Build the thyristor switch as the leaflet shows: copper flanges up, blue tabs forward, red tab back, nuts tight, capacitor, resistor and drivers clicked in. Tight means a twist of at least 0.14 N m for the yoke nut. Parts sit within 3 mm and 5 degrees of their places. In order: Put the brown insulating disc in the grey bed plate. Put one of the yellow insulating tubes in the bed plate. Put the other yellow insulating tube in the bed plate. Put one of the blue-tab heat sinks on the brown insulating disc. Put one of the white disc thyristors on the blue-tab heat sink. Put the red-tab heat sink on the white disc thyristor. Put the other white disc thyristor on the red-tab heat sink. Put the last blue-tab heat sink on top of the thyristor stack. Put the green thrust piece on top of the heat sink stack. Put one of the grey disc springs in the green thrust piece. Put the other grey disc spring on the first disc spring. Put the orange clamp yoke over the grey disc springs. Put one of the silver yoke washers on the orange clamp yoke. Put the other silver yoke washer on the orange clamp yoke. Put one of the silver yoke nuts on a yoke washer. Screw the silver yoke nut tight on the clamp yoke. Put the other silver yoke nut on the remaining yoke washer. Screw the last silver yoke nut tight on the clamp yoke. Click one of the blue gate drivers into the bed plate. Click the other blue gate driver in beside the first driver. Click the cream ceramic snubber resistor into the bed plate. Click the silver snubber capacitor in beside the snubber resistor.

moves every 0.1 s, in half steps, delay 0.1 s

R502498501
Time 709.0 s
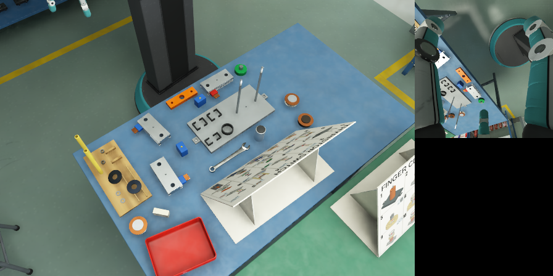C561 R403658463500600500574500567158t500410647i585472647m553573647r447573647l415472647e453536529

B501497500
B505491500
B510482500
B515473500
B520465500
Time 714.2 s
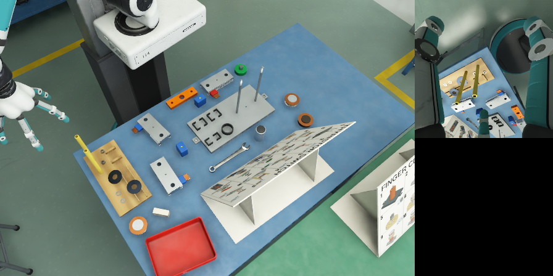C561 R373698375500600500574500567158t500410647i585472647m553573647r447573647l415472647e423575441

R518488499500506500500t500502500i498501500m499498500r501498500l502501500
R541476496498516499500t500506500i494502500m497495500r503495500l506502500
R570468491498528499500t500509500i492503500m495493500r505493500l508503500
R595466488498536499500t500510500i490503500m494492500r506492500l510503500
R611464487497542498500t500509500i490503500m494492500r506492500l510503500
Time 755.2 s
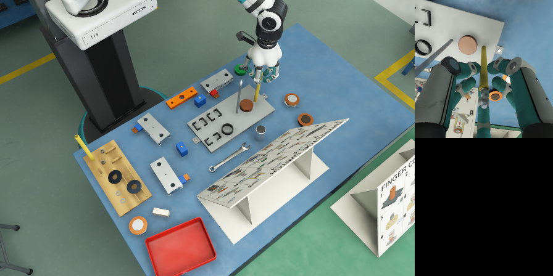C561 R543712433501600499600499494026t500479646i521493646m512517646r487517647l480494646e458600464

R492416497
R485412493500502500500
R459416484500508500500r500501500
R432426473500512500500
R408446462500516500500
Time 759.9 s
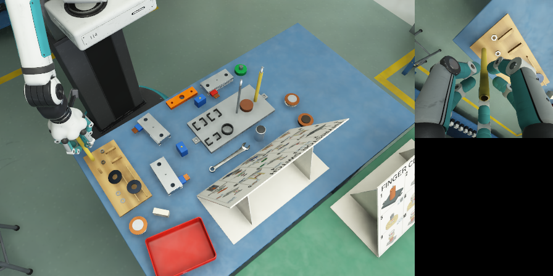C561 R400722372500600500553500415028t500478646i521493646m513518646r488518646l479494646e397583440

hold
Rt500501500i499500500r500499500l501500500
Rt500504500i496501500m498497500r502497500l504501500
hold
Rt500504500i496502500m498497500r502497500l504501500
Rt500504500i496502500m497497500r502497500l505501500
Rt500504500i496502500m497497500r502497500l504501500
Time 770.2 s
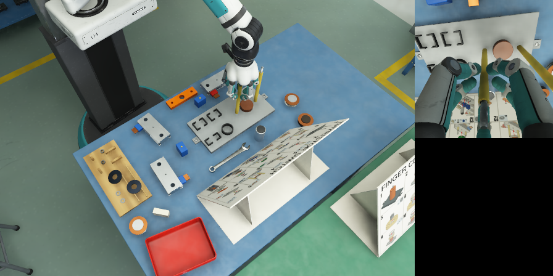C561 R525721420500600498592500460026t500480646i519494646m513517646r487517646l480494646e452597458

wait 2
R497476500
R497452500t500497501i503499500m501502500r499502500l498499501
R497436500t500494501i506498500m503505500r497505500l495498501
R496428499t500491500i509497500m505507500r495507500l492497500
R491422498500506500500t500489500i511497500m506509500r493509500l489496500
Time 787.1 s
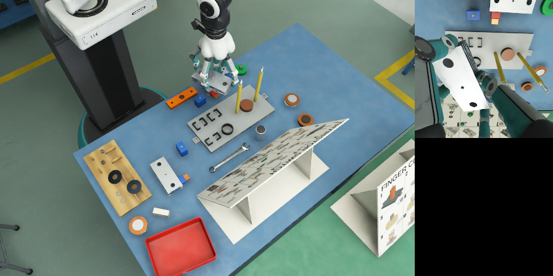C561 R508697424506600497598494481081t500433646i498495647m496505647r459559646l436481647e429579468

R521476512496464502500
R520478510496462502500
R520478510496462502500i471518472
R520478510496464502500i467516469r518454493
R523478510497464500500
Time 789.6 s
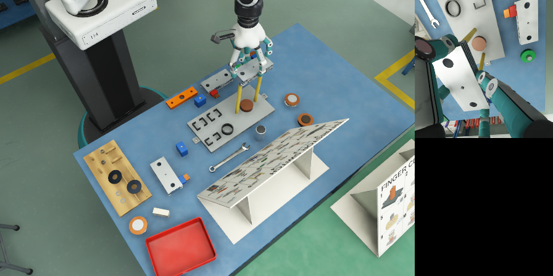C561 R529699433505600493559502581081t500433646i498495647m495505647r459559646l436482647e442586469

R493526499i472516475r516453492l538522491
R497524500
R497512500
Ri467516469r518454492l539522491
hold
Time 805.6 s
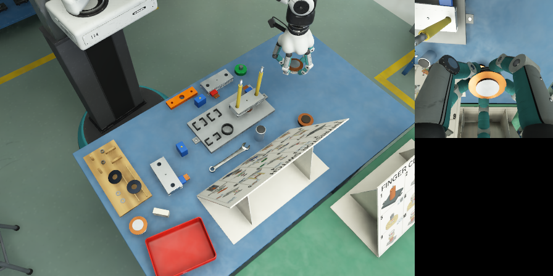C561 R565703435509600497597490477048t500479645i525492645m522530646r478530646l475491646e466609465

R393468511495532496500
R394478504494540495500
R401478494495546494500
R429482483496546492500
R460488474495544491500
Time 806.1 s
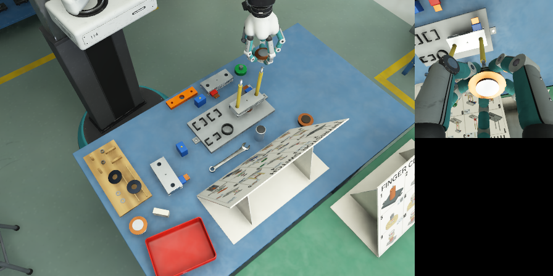C561 R538693436512599488583483446048t500478645i524492645m522529645r478530646l475491646e443586471

R481514473496536492500
R489544479498528493500
R492578484498520496500
R493602489498512496500
R495604494498506496500
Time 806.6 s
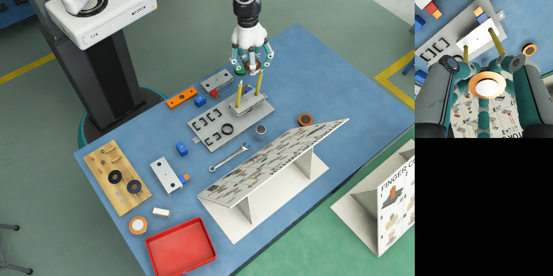C561 R532705429514597481560476423048t500478645i524491645m522529645r478530646l475491646e445588469

R496594499
R496582502
R496572502500500500500
R497554500
R497538500
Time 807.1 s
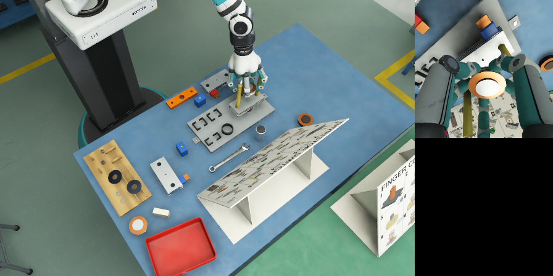C561 R532728429514597480558475422048t500478645i524491645m522529645r478530646l475491646e454596466

R497520500t500511495r512483492l521506489
hold
hold
hold
hold
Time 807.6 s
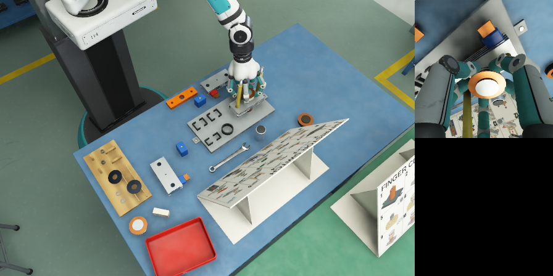C561 R532734429515597480558475422048t500478645i524491645m522529645r478530646l475491646e457599465

R497498500500500497500
R497502500
R497506500
R497506500
R497506500
R497508500
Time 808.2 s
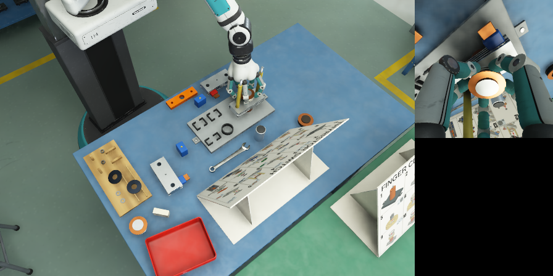C561 R532736429516597480558475422048t500478645i524491645m522529645r478530646l475491646e458600464

R497508500
R497504500
hold
hold
R497500500t500507497i487504494m493490496r507490496l513504494
Rt500501499i498501499m499498499r501498499l502501499
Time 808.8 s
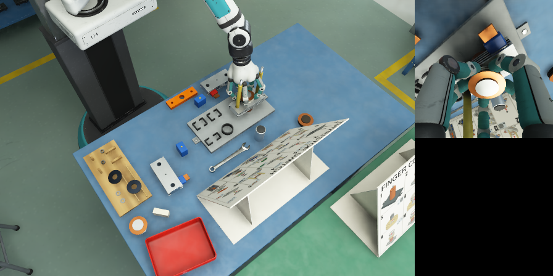C561 R532738429516597480557475422048t500478646i525491645m522529645r477530646l475491646e458601464

Rt500499500i501500500m500501500r500501500l499500500
hold
Rt500499500m500501500r500501500
Rt500499500i501500500l499500500
Rt500495500i504499500m502502500r498502500l496499500
R497496500t500488500i510497500m505507500r495506500l490497500
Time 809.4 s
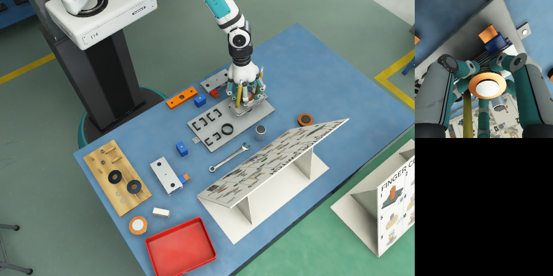C561 R532738429515597480558475422053t500476646i526491646m523532646r476533646l473490646e459601464

Rt500484501i513496501m509512501r492511500l485496500
Rt500484501i513496501m510514500r490514500l485496500
Rm506508501r493510500l492498501
Rm501502500l497499500
Rt500498500i503499500m498498500
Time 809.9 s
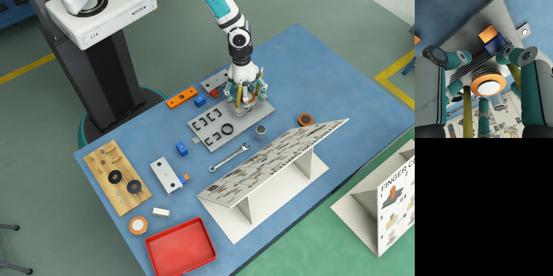C561 R532738429516597480558475422087t500457647i540487646m533545646r467546646l458486646e458601464

Rm497497500r500501500
Ri501500500m498497500r501500500
R498496499m498497500r501499500l499500501
R497494500m498497500
R497494500m498497500r501498500
R497494500m498497500r501498500l501500500
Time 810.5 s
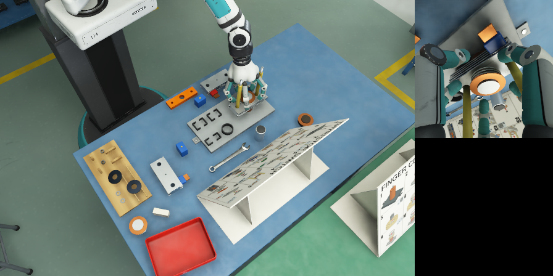C561 R532738429516597480558475422086t500455647i543486646m530541647r466547646l457486647e458601464

R497492500m498497500r501498500
R497492500m498497500
hold
Rm499498500
hold
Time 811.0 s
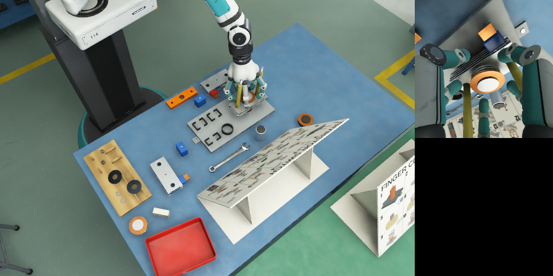C561 R532737429516597480558475422081t500455647i543486646m527536647r467545646l457486647e458600464

hold
hold
hold
R497500500
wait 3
R498476499
R498450499
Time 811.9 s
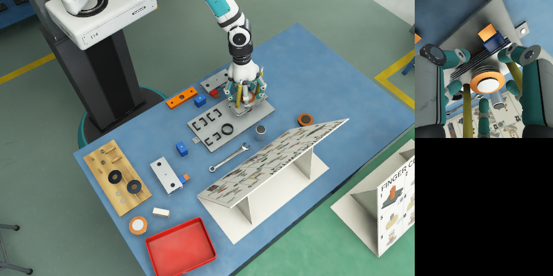C561 R532737429515597480558475422081t500455647i543486646m527536647r467545646l457486647e458600464

R497432500
R496424502t500497500i503499500m501502500r499501500l497499500
R497416500499498502500t500493500i506498500m503505500r497504500l494498500
R496408502499496502500t500490500i509497500m505508500r495507500l491497500
R491398508499486504500t500489500i511496500m507509500r494509500l489497500
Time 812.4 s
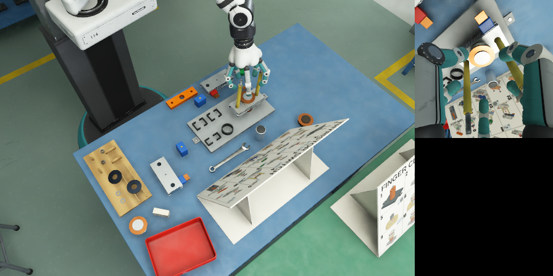C561 R532714429516597479559474423090t500449647i547485646m529540647r465548646l453484647e447589468

R482398517499476507500t500489500i512496500m507510500r493510500l489496500
R476420524498464509500t500489500i512496500m507510500r493510500l488496500
R470448532496454512500t500489500i511496500m507510500r493510500l488496500
R466478537495444514500t500489500i511497500m507510500r493509500l488496500
R462502539496440515500t500489500i511497500m507510500r493509500l489497500
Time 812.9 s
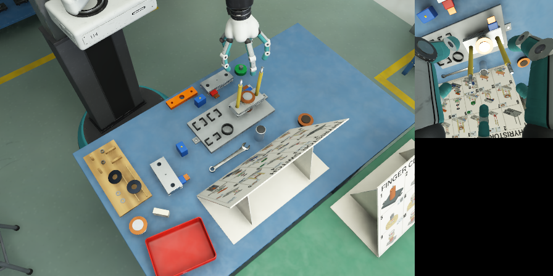C561 R526696436514597482582478447122t500434647i562479647m538553647r456561647l437479647e436581473

R462522539496438515500t500490500i510497500m506508500r494507500l491497500
R463534542497438513500r497504500
R463542542497438513500r500501500l497499499
R461548541497438513500r501499500
R461552541499438512500r502498500
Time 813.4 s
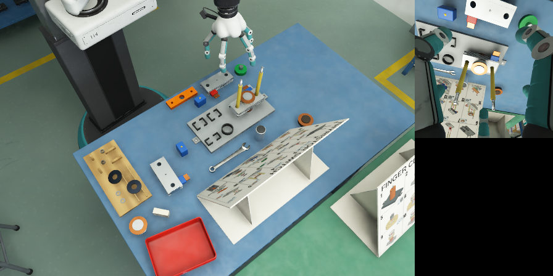C561 R516706448510599486599491510143t500422647i574476647m545562647r450569647l427476647e433579477

R461554541499438512500r502498500
R461556541499436512500r502498500
R461560541500436510500r501498500
R462570539501440508500r501498500
R466580537501444508500r501497500
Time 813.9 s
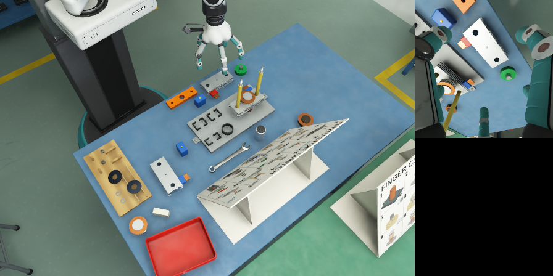C561 R506724459507599491576501565141t500422647i574476647m545562647r452566647l427476646e438582478

R474580528501458506500r502497500
R482572517500474503500
R489556507500488503500
R495538504500496500500
R496518502
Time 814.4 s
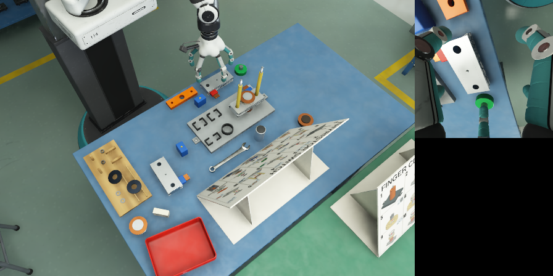C561 R502742464505600492559503581139t500422647i574476647m545562647r454563647l427476646e450590477

hold
hold
hold
R500516500
R501534498
R500538497
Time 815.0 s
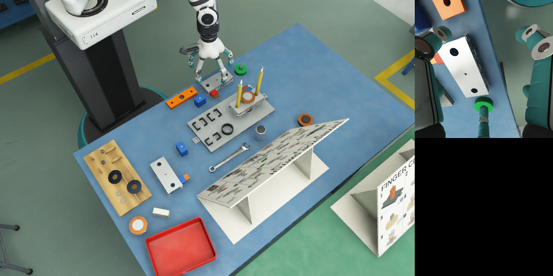C561 R502745464506600492559503580139t500422647i574476647m545562647r454563647l427476646e454593476

R498528499
R497514500
hold
hold
Rt500501500i499500500m500499500r501499500l502501500
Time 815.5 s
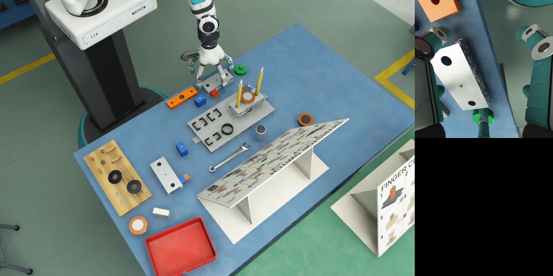C561 R502751464506600492559503580138t500422647i574476647m545562647r454562647l427476646e456595476

Rt500505500i496501500m498497500r503497500l505502500
Rr503497500l505502500
Ri496501500m498497500r503496500l505502500
Rt500502500i496501500m498497500r502496500l506502500
Rt500502500i496501500m498497500r502496500l506502500
Rt500501500i496502500m498497500r499500500l501500501
Rt500498500i496502500m497497500r499500500
Ri496502500m497497500
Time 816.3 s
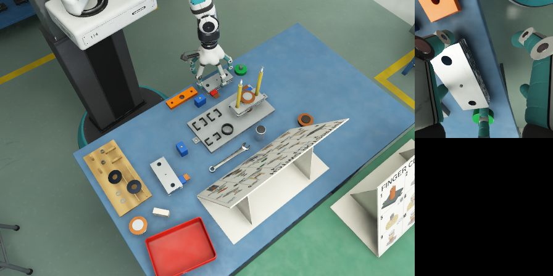C561 R502751464506600492559503580127t500426647i565479647m540556647r457559647l432478647e456595476

Ri495501500m497497500
Rt500499500i495501500m498496500l499500500
Ri495501500m498496500
Ri495502500m498496500
Ri495502500m497496500
Ri495502500m497496500
Ri495502500m497496500
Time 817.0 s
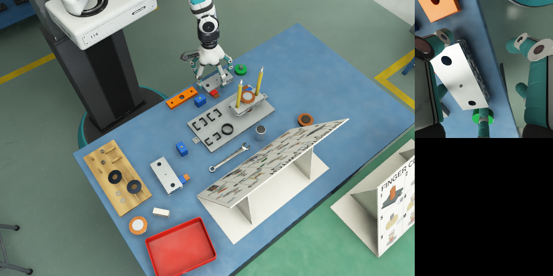C561 R502751464506600492559503580124t500425647i557482647m536550647r457559647l432478647e456595476

Ri495501500m497496500
Ri495501500m497496500
Ri495501500m497496500
Ri495502500m497496500
Ri495502500m497496500
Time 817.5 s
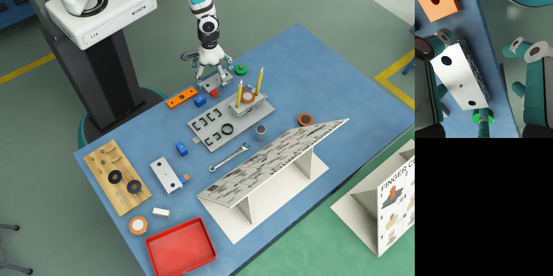C561 R502751464506600492559503580119t500425647i551483647m533545647r457559647l432478647e456595476

Ri495502500m497496500
Ri495502500m497496500
Ri495502500m497496500
Ri495502500m497496500
Ri495502500m497496500
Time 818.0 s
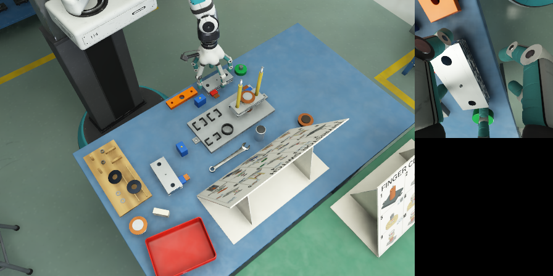C561 R502751464506600492559503580115t500425647i544486647m529539647r457559647l432478647e456595476

Ri495501500m497496500
Ri495501500m497496500
Ri495501500m497496500
Ri495502500m497496500
Ri495502500m497496500
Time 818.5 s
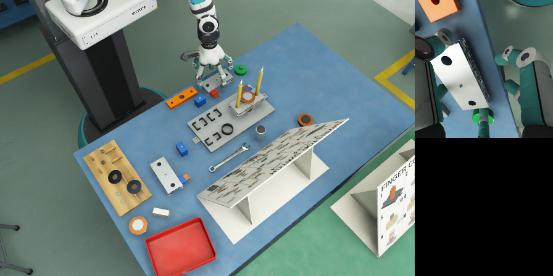C561 R502751464506600492559503580110t500425647i537488647m525534647r457559647l432478647e456595476

Ri495502500m497496500
Ri495502500m497496500
Ri495502500m497496500
Ri495502500m497496500
Ri495502500m497496500
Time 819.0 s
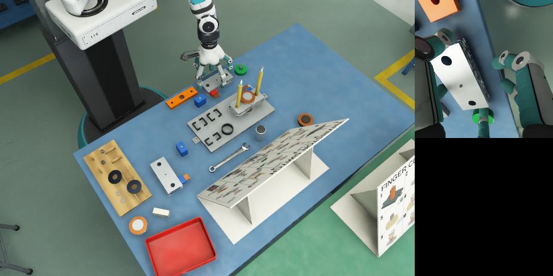C561 R502751464506600492559503580105t500425647i529491647m520527647r457559647l432478647e456595476

Ri495501500m497496500
Ri495501500m497495500
Ri495501500m497495500
Ri495502500m496495500
Ri495502500m496495500
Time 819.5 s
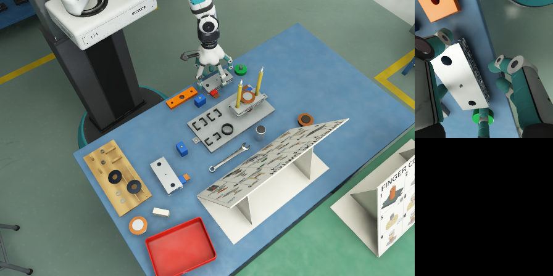C561 R502751464506600492559503580100t500425647i522493647m516521647r457559647l432478647e456595476

Ri494502500m496495500
Ri494502500m496495500
Ri494502500m496495500
Ri494502500m496495500
Ri494502499m496495499
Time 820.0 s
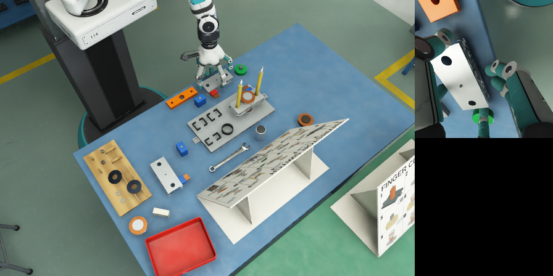C561 R502751464506600492559503580094t500425647i515495647m510514647r457559647l432478647e456595476

Ri494502499m496495499
Ri494502499m496495499
Ri494502501m497495500
Ri494503502m497495500
Rm496493502
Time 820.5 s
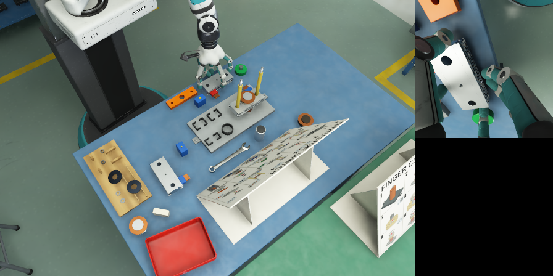C561 R502751464506600492559503580090t500425647i508496648m506510648r457559647l432478647e456595476

Rt500513500i490505495m494490497r505493501l507502501
Rt500525499i477509480m488481482r515479500l524507499
Rt500535496i468513467m482471466r525466495l539512495
Rt500534496i471514467m486472467r526460493l541512493
Ri473514471m488473473r525459493
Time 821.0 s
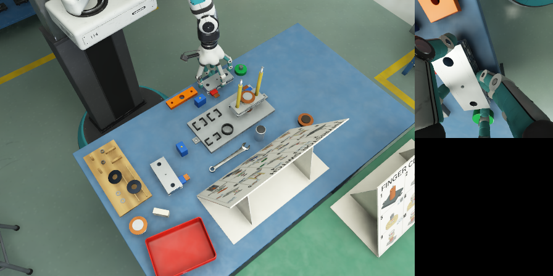C561 R502751464506600492559503580081t500432646i499496644m496505644r460559647l436481647e456596476

Ri474514472m489474474
Rr524458492
Ri473513472
R497494500r523458493l539510493
R497474500r522459494
R498448499
R500420497500500500500
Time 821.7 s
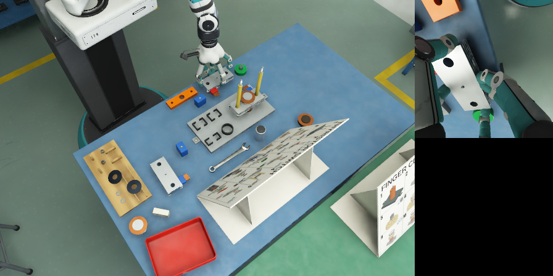C561 R502746464506600492559503580081t500432646i499496644m496505643r461559646l436481647e453592476

R501400498r521458493l539511493
R504390495
R507388491
R512390484
R517392478
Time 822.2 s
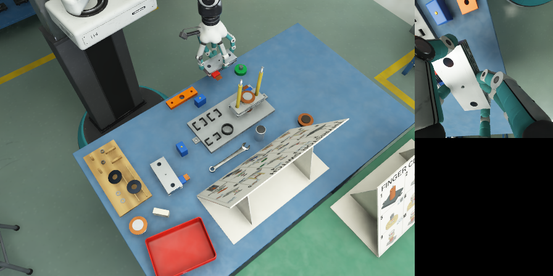C561 R503720462506600493559503580081t500432646i499496644m496505643r460559646l436481647e437581479

R526398467
R534406456r520457493
R548430441
R559454430498500499500
R563474425r519458493l539512493
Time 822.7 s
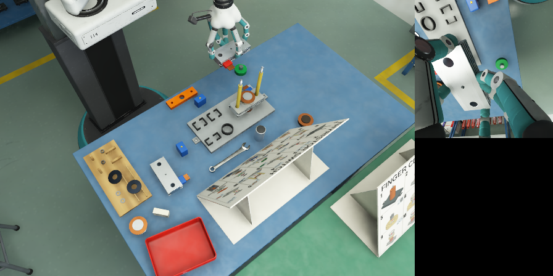C561 R516696448505600493559503580081t500432646i499496644m496505643r460559646l436481647e430578476

R562484426
R551492438497500498500
R535500454
R520510475
R506518489r518457493
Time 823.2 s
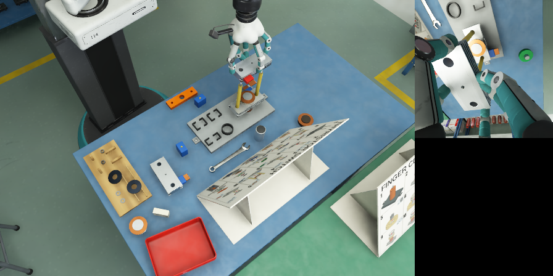C561 R528696433506600492559503580081t500432646i499496644m496505643r460559646l436481647e440584470

R498512499
hold
hold
hold
R496510499497498498500l539513493
